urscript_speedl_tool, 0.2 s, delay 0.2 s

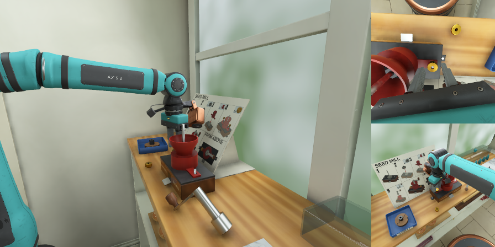R -46 238 687, 0 100 0, -62 0 79, 40. Camera 334, -1 22 98, 100 3 0

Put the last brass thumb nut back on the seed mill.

speedl(in_tool([0.043, 0.157, 0.048, 0.01, 0.00, -0.32]), a=5)
rq_move(161)
